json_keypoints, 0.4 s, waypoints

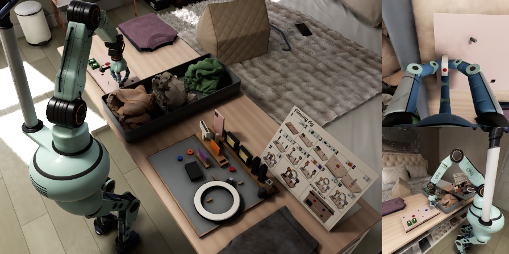R 409 203 867, -2 1 -100, 71 70 0, 14, tips 0 -14 146, 11 6 146, -16 8 146. Base. Camera -498 -999 2098, 53 42 -74, 62 -78 -1
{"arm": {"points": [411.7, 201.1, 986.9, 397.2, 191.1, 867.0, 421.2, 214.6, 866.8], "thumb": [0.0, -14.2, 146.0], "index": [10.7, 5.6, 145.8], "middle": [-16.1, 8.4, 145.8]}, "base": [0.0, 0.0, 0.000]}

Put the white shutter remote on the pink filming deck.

{"arm": {"points": [411.5, 201.1, 982.7, 401.9, 195.7, 862.8, 416.4, 210.0, 862.7], "thumb": [0.0, -1.7, 139.6], "index": [-2.4, -5.2, 136.8], "middle": [-3.0, -0.4, 138.8]}}
